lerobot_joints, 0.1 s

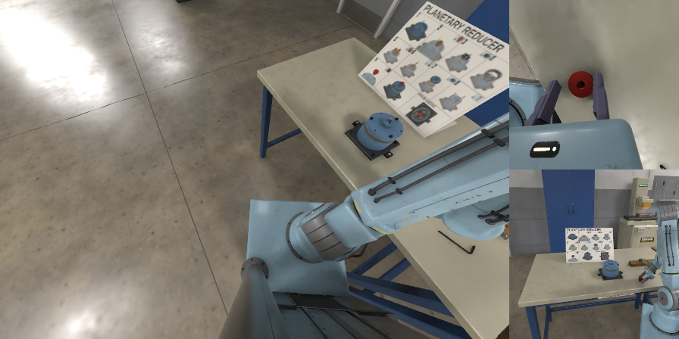R joints 56 24 -31 144 54 63 -2, 218 -266 884, 60 17 -78, 27 -96 0, 52. Torso joints 462. Camera 1 188 1428, 43 3 -90, 6 -100 0
{"j1.pos": 56.1, "j2.pos": 23.9, "j3.pos": -30.5, "j4.pos": 144.2, "j5.pos": 53.7, "j6.pos": 62.9, "j7.pos": -1.5, "grip.pos": 73, "t1.pos": 462.3}

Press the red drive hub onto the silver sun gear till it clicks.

{"j1.pos": 56.1, "j2.pos": 23.8, "j3.pos": -30.5, "j4.pos": 144.2, "j5.pos": 53.6, "j6.pos": 62.9, "j7.pos": -1.5, "grip.pos": 73, "t1.pos": 462.4}
